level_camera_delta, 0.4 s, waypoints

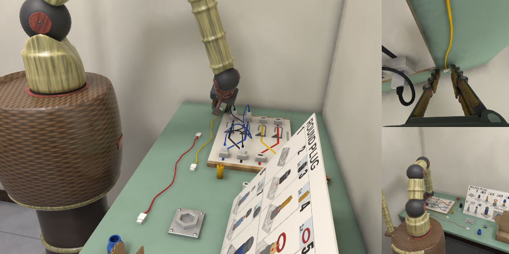R 124 506 1192, 3 67 74, -94 -23 25, 31. Camera 531, 0 45 89, 100 0 0

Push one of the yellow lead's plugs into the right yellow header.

R500501500499500501469
